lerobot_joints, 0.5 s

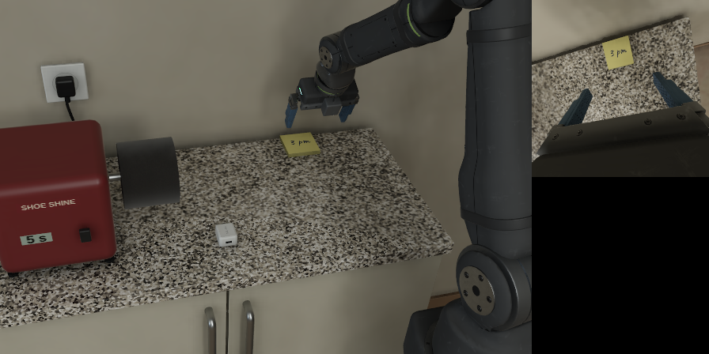R joints 80 31 96 -9 29 17, 101 -577 131, 0 -42 -91, -100 0 0, 110. Camera 541 514 864, -23 -76 -61, -96 26 5
{"j1.pos": 80.4, "j2.pos": 30.5, "j3.pos": 96.3, "j4.pos": -8.8, "j5.pos": 28.8, "j6.pos": 16.6, "grip.pos": 100}

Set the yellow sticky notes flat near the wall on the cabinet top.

{"done": true}
